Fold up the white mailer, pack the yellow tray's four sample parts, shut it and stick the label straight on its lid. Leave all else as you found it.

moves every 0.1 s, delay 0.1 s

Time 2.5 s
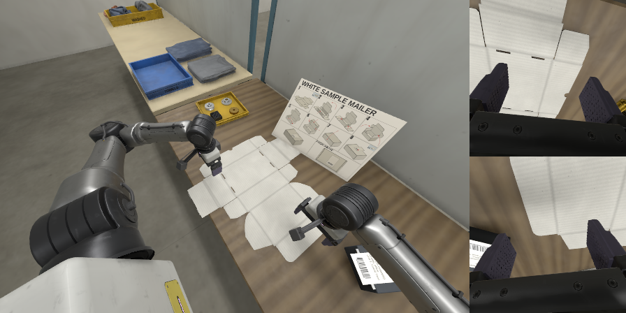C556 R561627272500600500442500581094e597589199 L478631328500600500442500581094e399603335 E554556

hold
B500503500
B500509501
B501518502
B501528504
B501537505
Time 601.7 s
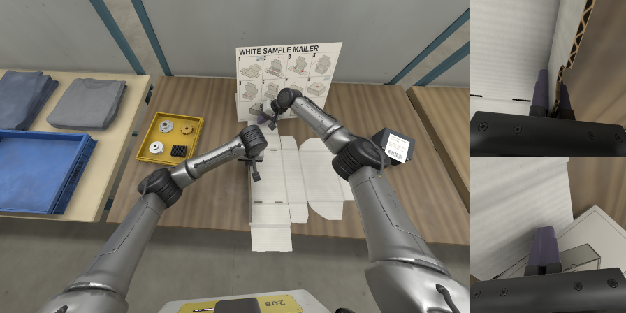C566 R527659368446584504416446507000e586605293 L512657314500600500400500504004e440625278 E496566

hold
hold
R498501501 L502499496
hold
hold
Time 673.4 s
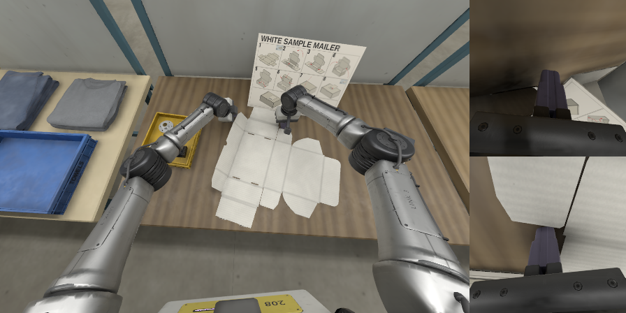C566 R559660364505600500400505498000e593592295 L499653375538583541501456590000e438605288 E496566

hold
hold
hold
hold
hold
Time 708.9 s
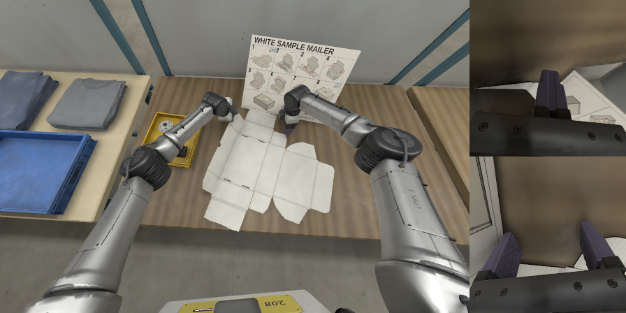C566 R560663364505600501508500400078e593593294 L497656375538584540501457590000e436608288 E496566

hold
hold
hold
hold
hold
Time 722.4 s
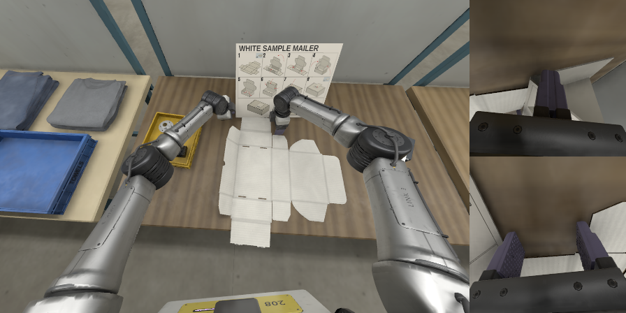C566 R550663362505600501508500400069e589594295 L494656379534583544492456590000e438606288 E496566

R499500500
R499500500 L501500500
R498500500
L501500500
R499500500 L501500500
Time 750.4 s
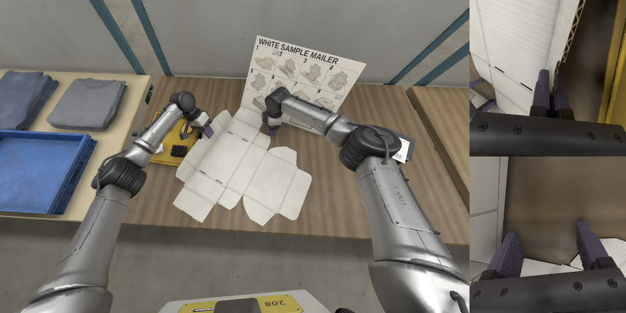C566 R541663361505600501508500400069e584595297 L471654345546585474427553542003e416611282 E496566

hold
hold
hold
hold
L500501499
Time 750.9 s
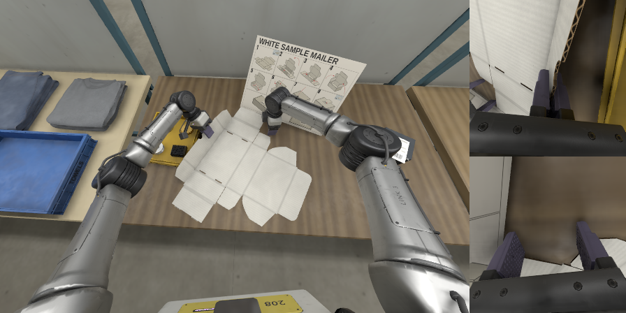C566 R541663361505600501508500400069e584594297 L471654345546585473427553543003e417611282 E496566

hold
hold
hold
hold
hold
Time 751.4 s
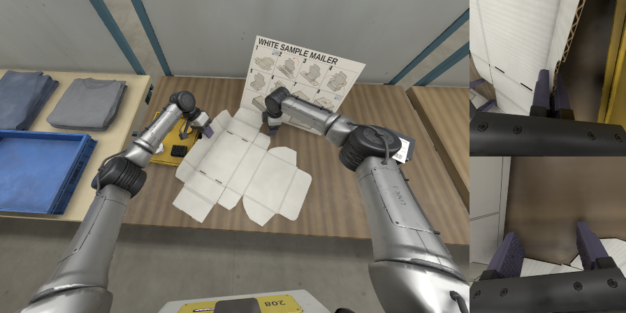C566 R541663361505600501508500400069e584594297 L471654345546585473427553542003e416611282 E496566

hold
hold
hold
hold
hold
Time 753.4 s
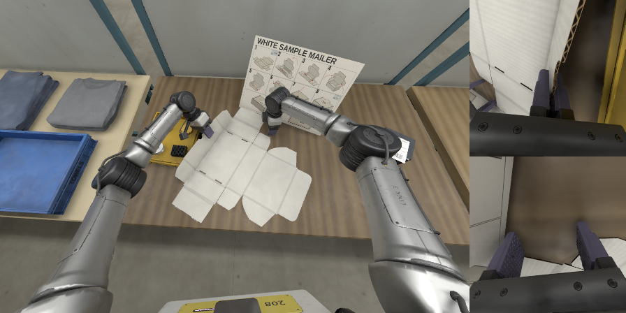C566 R541663361505600501508500400069e585594297 L471654345546585473427553543003e416611282 E496566

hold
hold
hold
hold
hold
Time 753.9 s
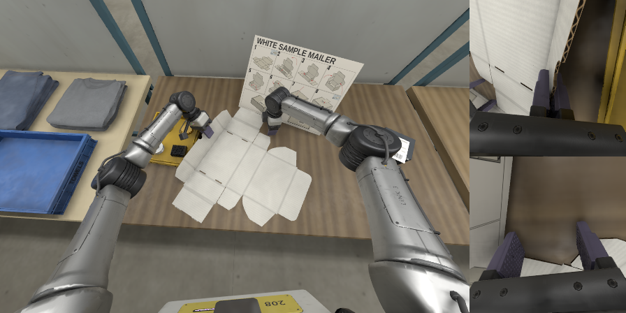C566 R541663361505600501508500400069e584594297 L471654345546585474427553543003e416612282 E496566

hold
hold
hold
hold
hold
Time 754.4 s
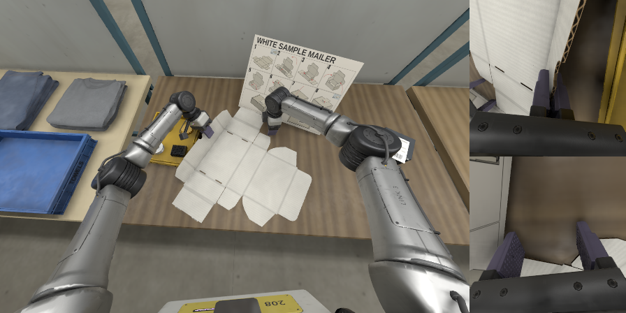C566 R541663361505600501508500400069e584595297 L471654345546585474427553542003e416611282 E496566

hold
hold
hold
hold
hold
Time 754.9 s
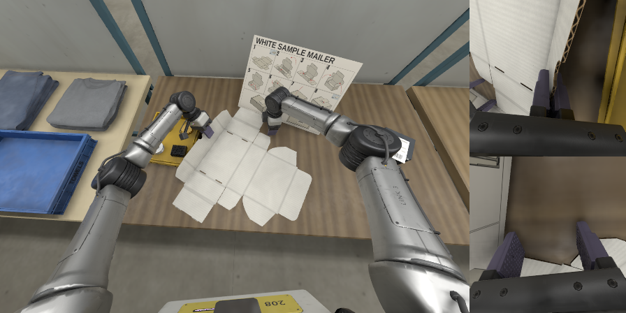C566 R541663361505600501508500400069e584594297 L471654344546585474427553542003e416612282 E496566

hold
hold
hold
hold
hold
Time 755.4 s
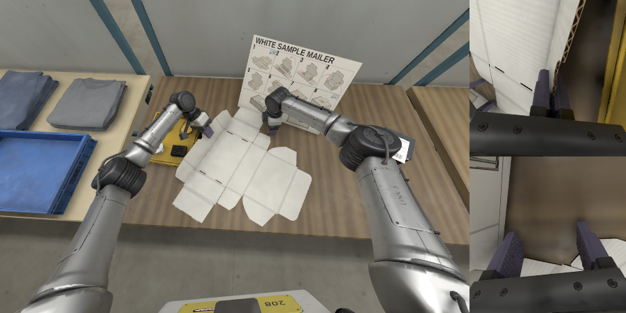C566 R541663361505600501508500400069e584594297 L471654344546585473427553543003e416611282 E496566

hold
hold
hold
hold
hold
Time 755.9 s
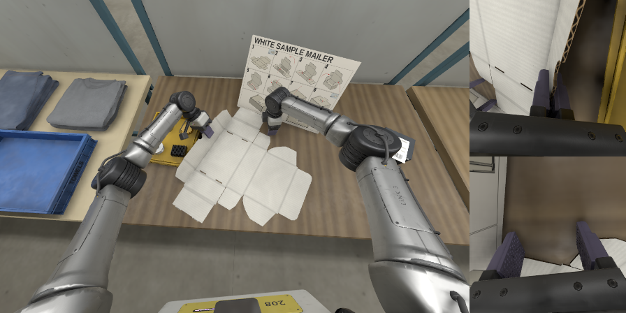C566 R541663361505600501508500400069e584594297 L471654345546585474427553542003e416612282 E496566

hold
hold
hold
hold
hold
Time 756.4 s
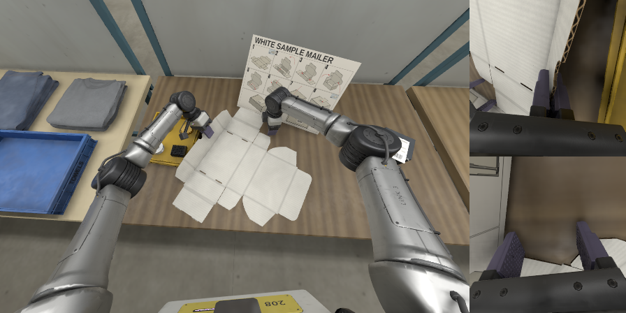C566 R541663361505600501508500400069e584595297 L471654344546585474427553543003e416612282 E496566

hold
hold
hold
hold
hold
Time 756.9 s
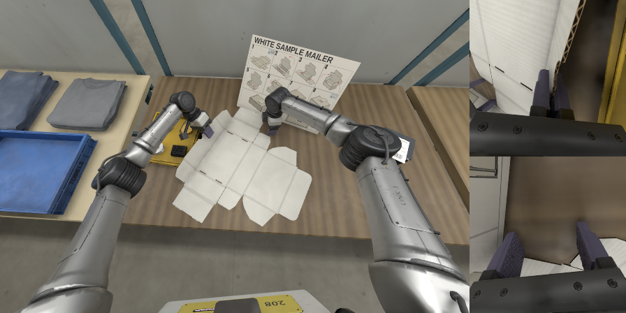C566 R541663361505600501508500400069e584594297 L471654345546585474427553542003e416611282 E496566

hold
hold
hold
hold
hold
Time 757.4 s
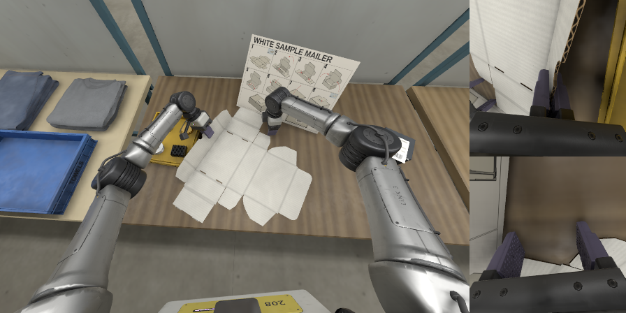C566 R541663361505600501508500400069e584594297 L471654345546585474427553542003e416612282 E496566

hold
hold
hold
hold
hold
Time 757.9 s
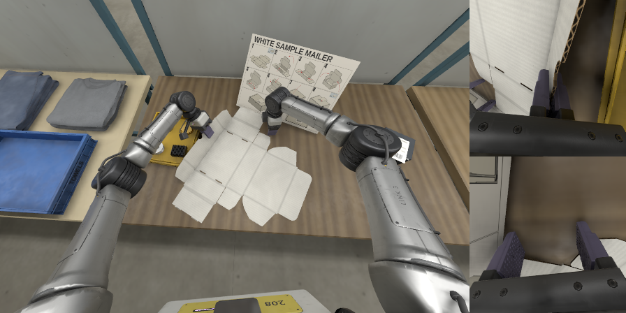C566 R541663361505600501508500400069e584594297 L471654345546585474426553542003e416612282 E496566

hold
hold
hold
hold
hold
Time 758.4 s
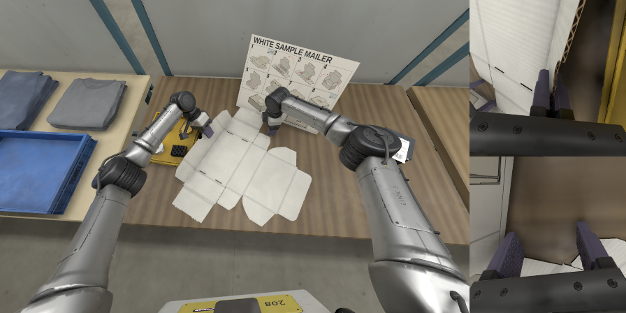C566 R541663361505600501508500400069e584594297 L471654345546585473427553543003e416611282 E496566

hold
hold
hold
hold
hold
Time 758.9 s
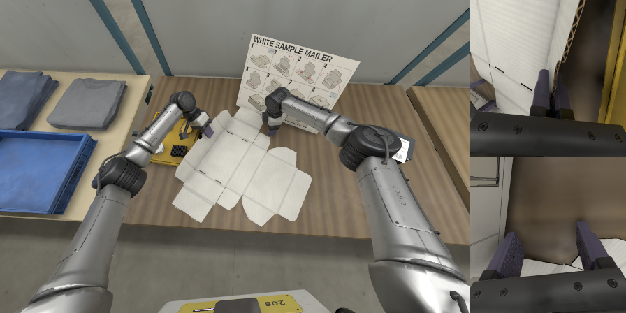C566 R541663361505600501508500400069e584594297 L471654344546585473427553543003e417611282 E496566

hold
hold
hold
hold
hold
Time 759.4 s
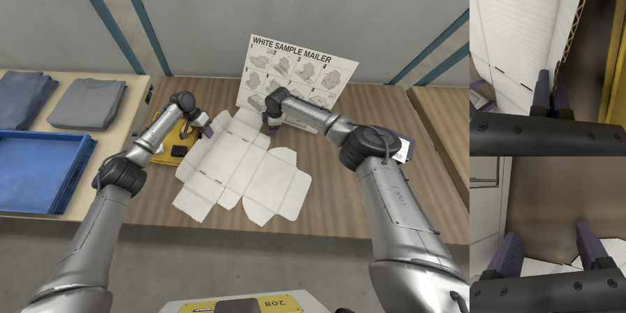C566 R541663361505600501508500400069e584594297 L471654344546585473427553543003e416611282 E496566

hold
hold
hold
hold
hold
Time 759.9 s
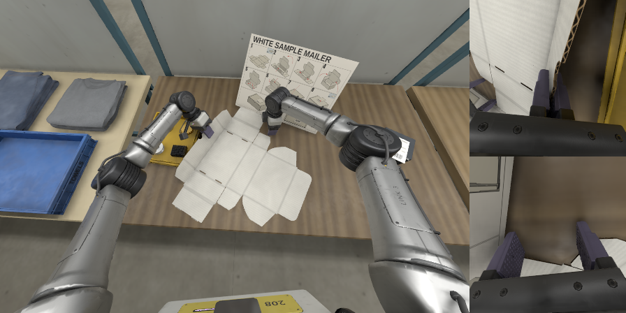C566 R541663361505600501508500400069e584595297 L471654345546585474427553543003e416612282 E496566

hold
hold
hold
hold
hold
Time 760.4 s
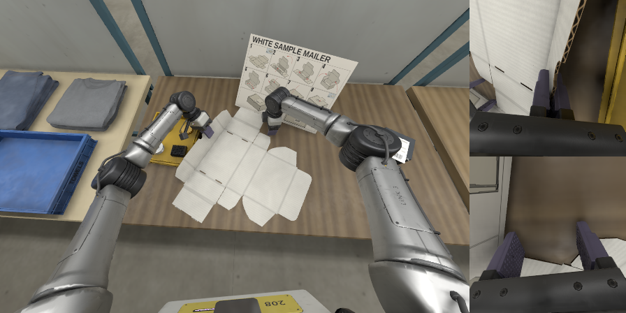C566 R541663361505600501508500400069e584594297 L471654345546585474427553543003e416612282 E496566

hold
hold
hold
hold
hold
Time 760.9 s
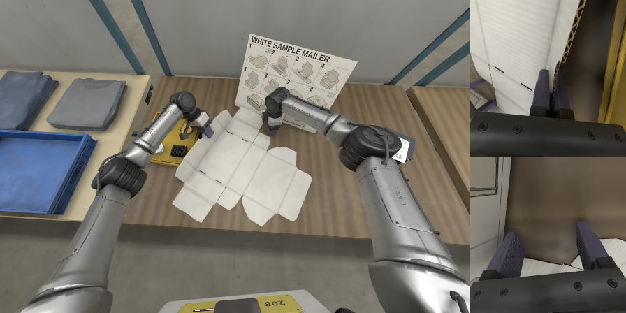C566 R541663361505600501508500400069e584595297 L471654345546585474427553543003e416611282 E496566

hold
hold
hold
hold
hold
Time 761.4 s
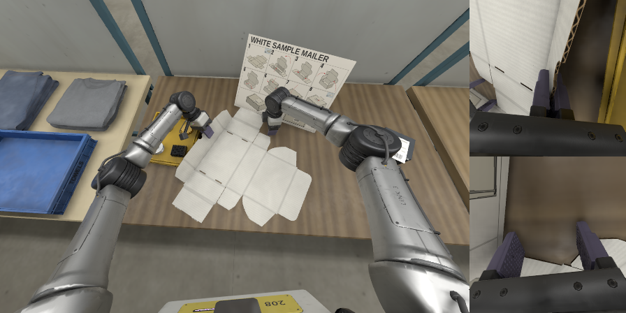C566 R541663361505600501508500400069e584594297 L471654344546585473427553542003e416612282 E496566

R499489498500500500481
R499477496500500500460
R497464493500500500460e513479501 L501501497501499503500
R496459491500500500460e513477501 L503500494502499505500
R497472493500500500460e508484501 L506499490503497508500
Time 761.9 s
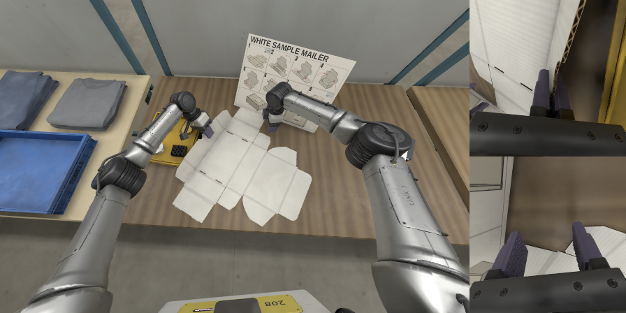C566 R540651359505600501508501400051e590587297 L471654344545586475425551543003e415612281 E496566

R497491497500500500460 L510499487505495510500
R488499503502500501462 L514499484507494513500
R477499507505499501500 L517499482507493516500
R472498509507499501500 L519499481507491518500
R471498509508500502500 L520499480507491519500
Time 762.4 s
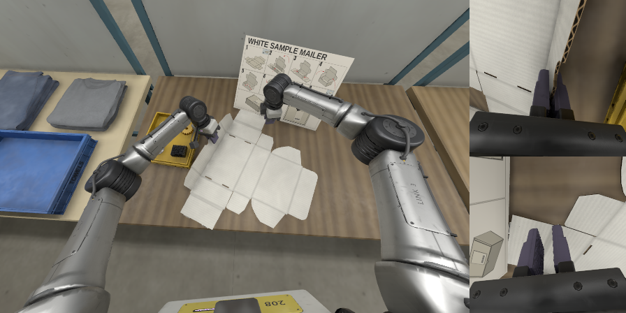C566 R533646360504600506508506401006e585586299 L478653336525596489412527539003e412613280 E496566

R472498508508500502500 L521500478506491518500
R472498508508499501500 L522500478505491516500
R472498509508499501500 L520500479502490510500e515499505
R472498509508499502500 L518501480500490504500
R471498509508499502500 L516501481500491501500
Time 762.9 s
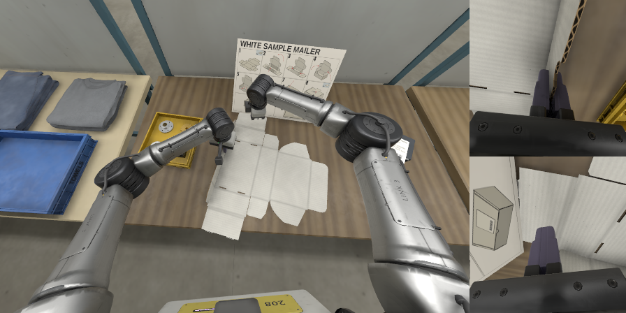C566 R518645365501598521509521403000e575587301 L489653325500600500403500523003e419613282 E496566

R471498508507499501500 L516501481500491500500
R472497508507500501500e479497503 L515501482499492500500
R472497509508500502500 L514501483499492500500
R472497509508499502500 L512501486499494500500
R471498508508499502500 L511501488499495500500
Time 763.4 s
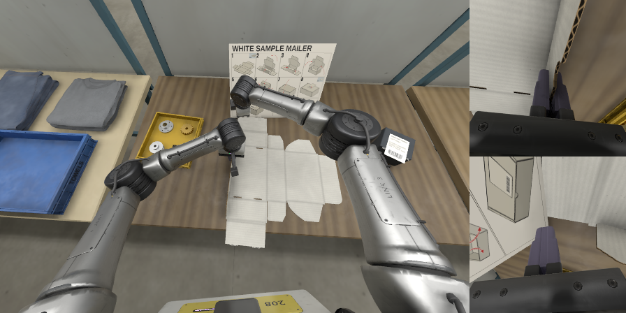C566 R502644370498594534509534407000e564587302 L497653316500600501400500507003e423617281 E496566

R471498508508499501500 L509501490499496501500
R472498508508499501500 L507501492499497501500
R472497508508499502500 L504501495
R474498508507500502500
R483499505504500501500
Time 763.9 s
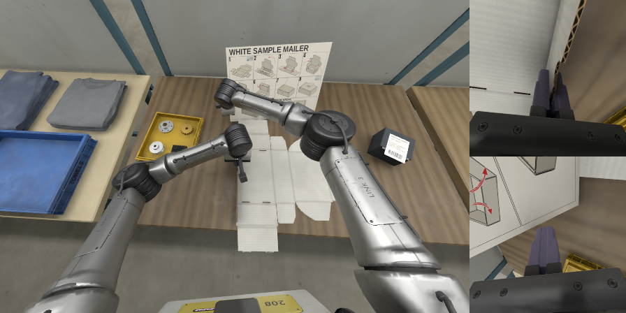C566 R487642374495588547510548413000e550588302 L501653311500600501400500501003e426618281 E496566

R494499501
hold
hold
hold
L499500500
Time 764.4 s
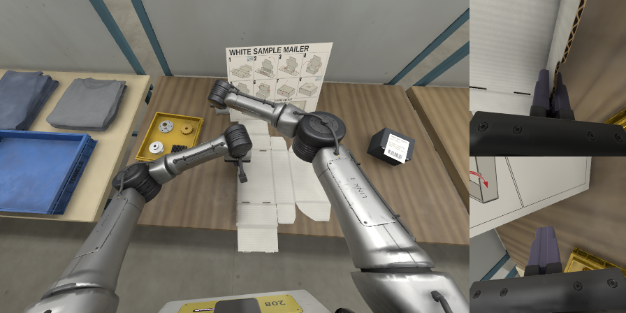C566 R484642375495587549509550414000e549588302 L501653311500600501400500502003e425618281 E496566

R500500500
hold
hold
hold
hold
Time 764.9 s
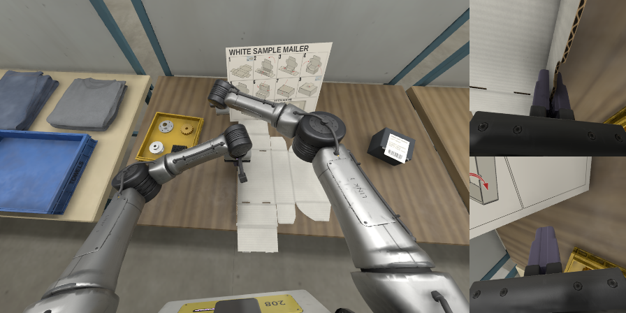C566 R484642375494587549509550414000e549588302 L500653311500600500400500501003e425618281 E496566

hold
hold
hold
hold
hold
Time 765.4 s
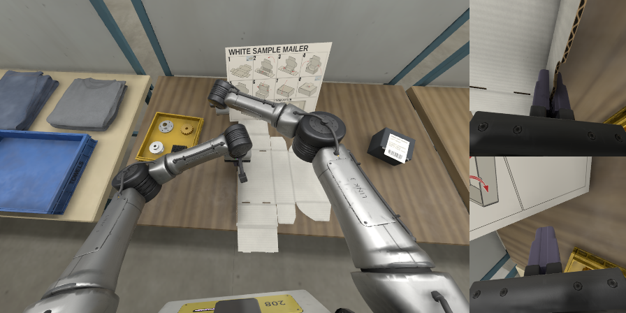C566 R484642375494587549509550414000e549588302 L500653312500600500400500500003e425618281 E496566

hold
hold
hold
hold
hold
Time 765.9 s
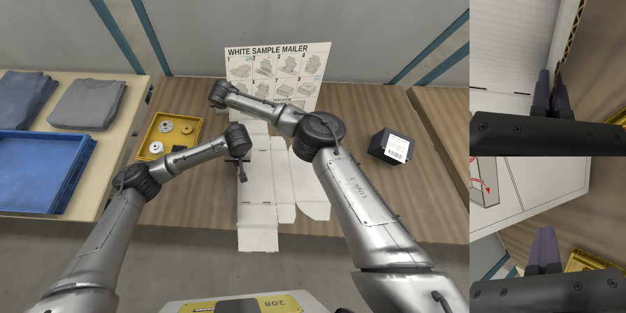C566 R484642375494587549509550414000e549588302 L500653312500600501400500501003e425618281 E496566

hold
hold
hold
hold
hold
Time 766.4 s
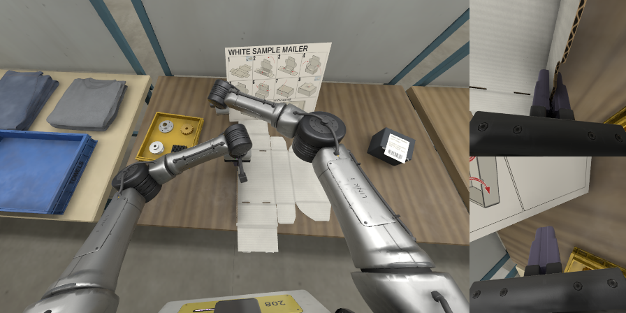C566 R484642375494587549509550414000e549588302 L500653311500600501400500501003e425618281 E496566

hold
R498510498500501500500
R495519497
R495523497500501500500
R497523498501501500500e492509497
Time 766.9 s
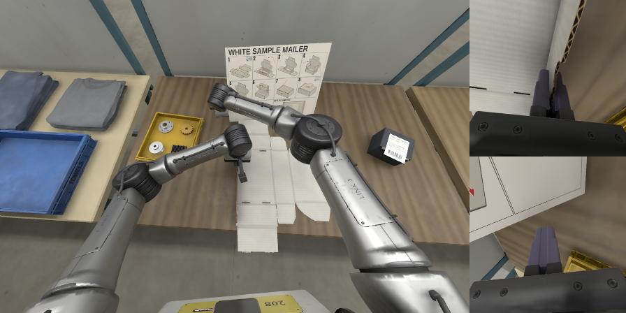C566 R482647374495587549508550414000e546591301 L500653311500600501400500502003e425618281 E496566

R499523498
R502522499
R505514500
R507504501
R508500501
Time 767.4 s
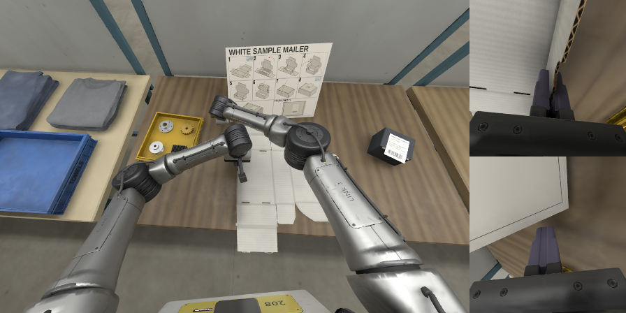C566 R483657374495586550508550414000e546595300 L500653311500600501400500502003e425618281 E496566

R508500501
R506500500
R505500500
R505500501
R505500501
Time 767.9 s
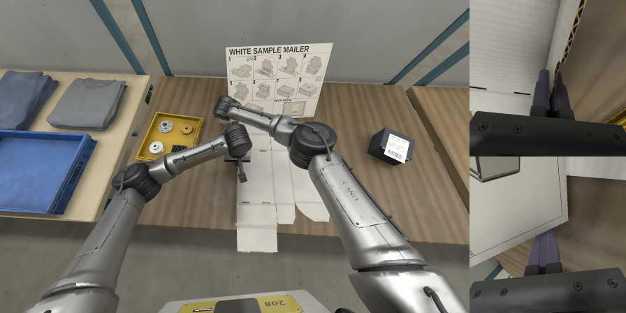C566 R487657374495586550508550414000e549595300 L500653311500600500400500502003e425618281 E496566

R505500500
R506500501
R505500501
R505500501
R505500500
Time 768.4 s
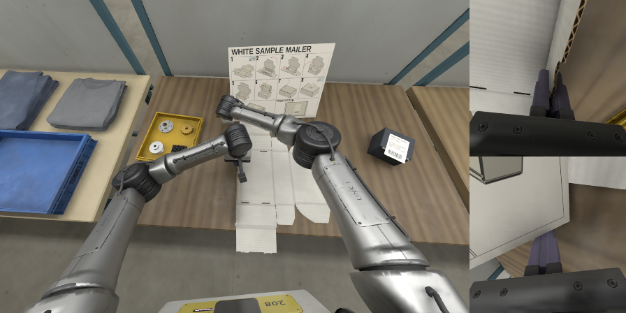C566 R489657375495586550508550414000e552595300 L501653312501600500400501503003e425618281 E496566

R505500500
R503500500
hold
hold
hold
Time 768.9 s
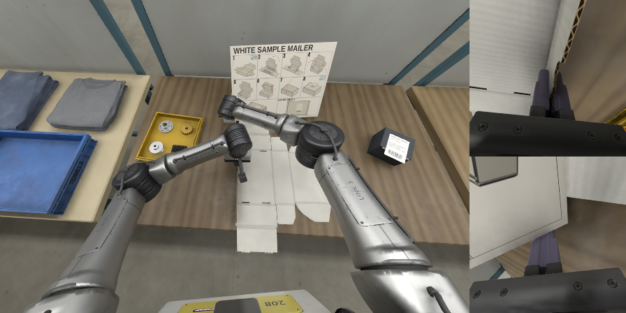C566 R491657375495586550508550414000e553595300 L501653312501600501400501503003e425618281 E496566

hold
R500500500
hold
hold
hold
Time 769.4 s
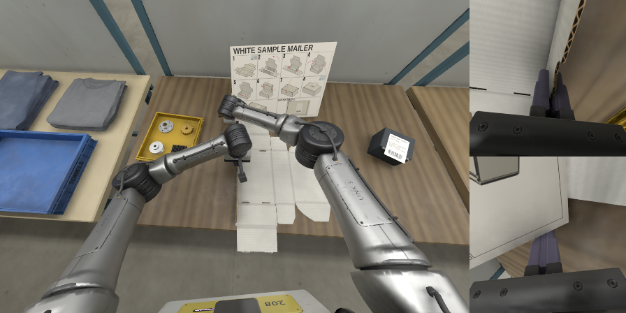C566 R491657375495586550508550414000e553595300 L500653311500600499400500502003e426618281 E496566

hold
hold
hold
hold
hold
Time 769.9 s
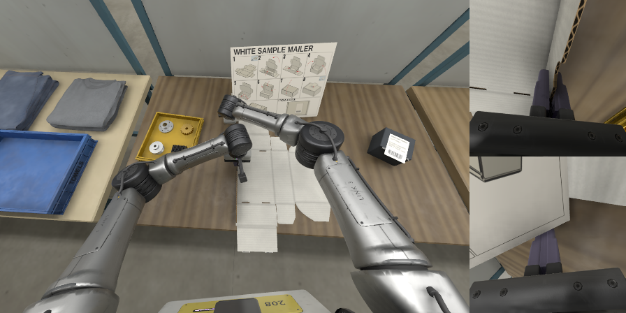C566 R491657375495586550508550414000e553595300 L500653311500600499400500501003e426618281 E496566

hold
hold
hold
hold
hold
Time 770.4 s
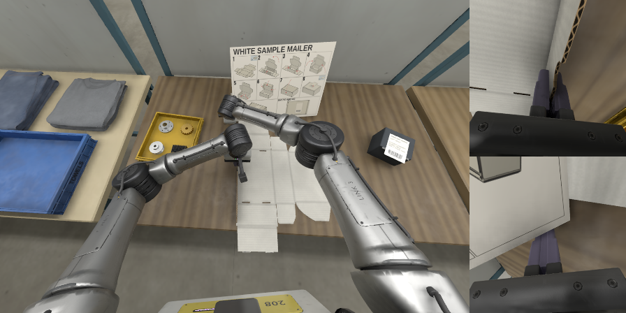C566 R491657375495586550508550414000e553595300 L500653311500600499400500501003e426618281 E496566

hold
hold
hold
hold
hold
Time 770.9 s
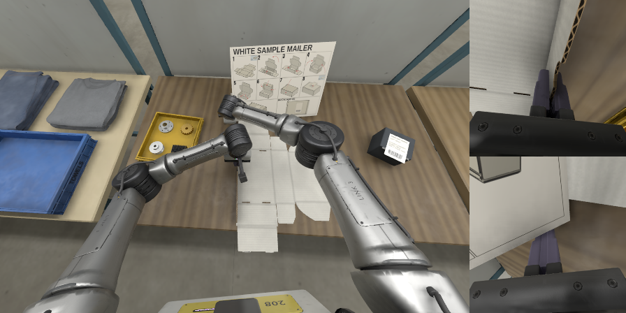C566 R491657375495586550508550414000e553595300 L500653312500600500400500502003e425618281 E496566

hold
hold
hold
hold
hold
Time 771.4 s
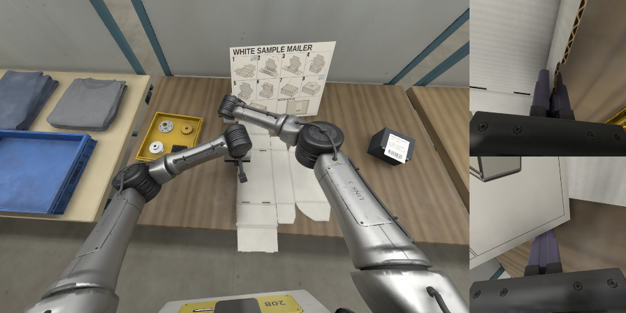C566 R491657375495586550508550414000e553595300 L500653312500600501400500501003e425618281 E496566

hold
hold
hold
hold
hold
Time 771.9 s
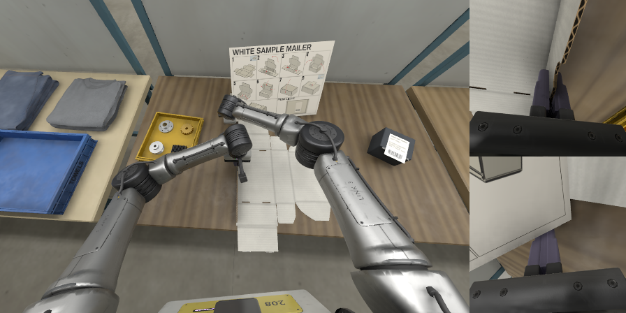C566 R491657375495586550508550414000e553595300 L500653312500600501400500501003e425618281 E496566

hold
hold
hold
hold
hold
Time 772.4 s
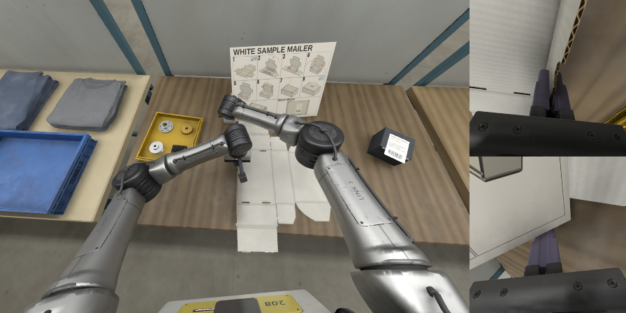C566 R491657375495586550508550414000e553595300 L500653311500600499400500501003e426618281 E496566

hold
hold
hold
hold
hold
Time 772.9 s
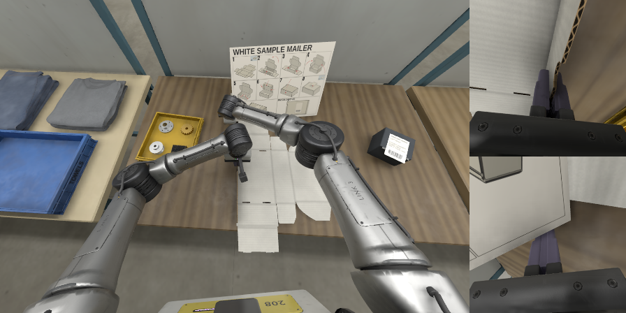C566 R491657375495586550508550414000e553595300 L501653312500600500400500501003e426618281 E496566

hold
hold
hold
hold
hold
